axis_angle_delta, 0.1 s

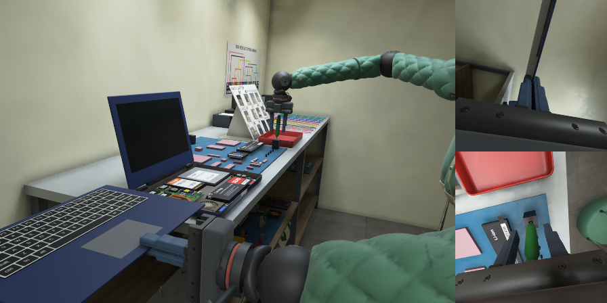R 739 -490 97, 0 0 -100, -100 -1 0, 44. L 654 613 89, 100 0 0, 0 0 100, 3. Base. Camera 392 999 343, 35 -91 -23, -93 -37 6

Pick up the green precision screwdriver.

right position: 0.0 0.0 0.0; gripper: 0.4
left position: 0.0 0.0 0.1; rotation: -0.07 -1.00 0.01 0.6; gripper: 0.0
base: 0.0 0.0 0.0
